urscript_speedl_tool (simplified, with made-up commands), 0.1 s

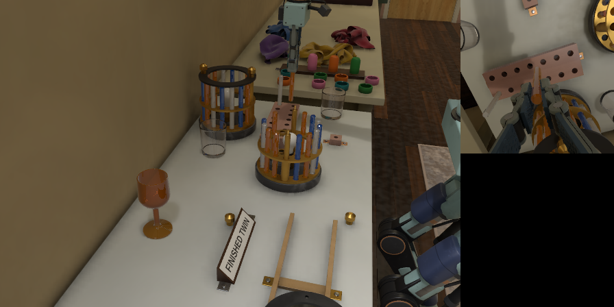R 187 439 1267, 0 100 1, -31 1 -95, 12. Base. Camera 669, 0 51 86, 100 0 0

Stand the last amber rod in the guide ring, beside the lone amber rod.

speedl(in_tool([0.002, 0.268, -0.048, 0.00, 0.04, -0.64]), a=5)
rq_move(254)
set_base([0.000, 0.000, 0.00])
